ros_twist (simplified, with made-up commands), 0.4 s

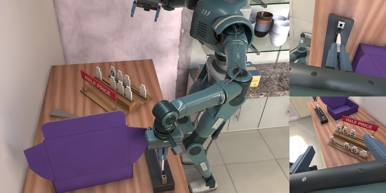R 377 -118 327, 32 85 -43, 95 -29 14, 110. L 423 633 140, -1 -6 -100, 100 5 -1, 5. Base. Camera 578 1291 925, -11 -78 -61, -99 14 0

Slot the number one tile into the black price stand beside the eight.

right_twist: {linear: {x: 0.000, y: 0.000, z: 0.000}, angular: {x: 0.00, y: 0.00, z: 0.00}}
right_gripper: {position: 0.110}
left_twist: {linear: {x: 0.000, y: -0.001, z: -0.016}, angular: {x: 0.00, y: 0.00, z: 0.00}}
left_gripper: {position: 0.000}
cmd_vel: {linear: {x: 0.000, y: 0.000}, angular: {z: 0.000}}
